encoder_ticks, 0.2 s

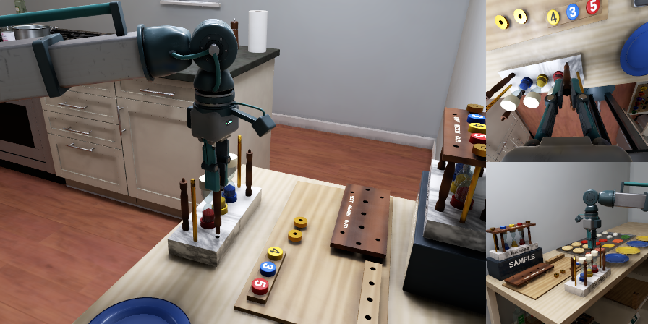R joints -29 97 109 109 0 -97 35, 639 326 158, 0 0 -100, -10 -99 0, 12. Torso joints 692. Base. Camera 936 -220 488, -37 82 -43, 91 42 1
1719,3152,109,109,2047,947,2444,12,692,0,0,2048

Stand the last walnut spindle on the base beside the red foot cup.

1720,3147,108,108,2047,952,2443,0,692,0,0,2048
